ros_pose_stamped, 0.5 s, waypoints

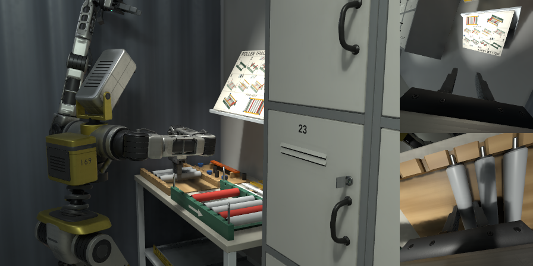R 464 -31 31, 0 0 -100, 43 90 0, 31. L 312 43 757, 40 -87 -28, 88 45 -13, 41. Camera -980 -1346 551, 76 62 -16, 63 -78 -1
right_pose: {position: {x: 0.4642, y: -0.0309, z: 0.0306}, orientation: {x: -0.218, y: -0.976, z: -0.002, w: 0.000}}
right_gripper: {position: 0.0311}
left_pose: {position: {x: 0.3121, y: 0.0434, z: 0.7573}, orientation: {x: 0.384, y: 0.703, z: -0.355, w: 0.482}}
left_gripper: {position: 0.0407}

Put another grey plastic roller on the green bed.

right_pose: {position: {x: 0.4585, y: -0.0438, z: 0.0672}, orientation: {x: -0.218, y: -0.976, z: -0.002, w: 0.000}}
right_gripper: {position: 0.0003}
left_pose: {position: {x: 0.3120, y: 0.0430, z: 0.7573}, orientation: {x: 0.384, y: 0.703, z: -0.355, w: 0.482}}
